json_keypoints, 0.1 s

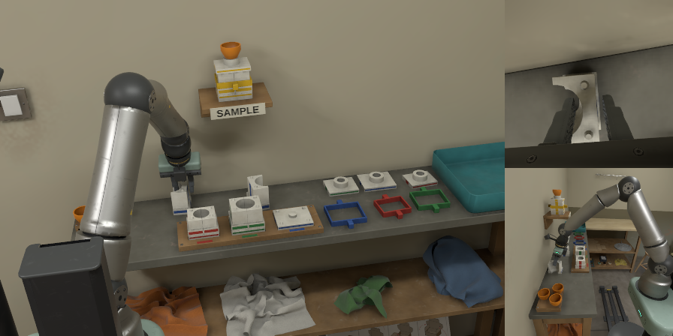R 586 -176 63, 31 -2 -95, -7 -100 0, 31. Base. Camera -901 -216 936, 87 -9 -49, -14 -99 -6
{"arm": {"points": [549.3, -173.8, 177.1, 588.1, -150.8, 63.0, 584.3, -201.9, 62.9]}, "base": [0.0, 0.0, 0.000]}

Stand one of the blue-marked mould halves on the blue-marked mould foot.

{"arm": {"points": [549.2, -173.8, 177.2, 587.2, -161.8, 63.0, 585.0, -190.9, 63.0]}}
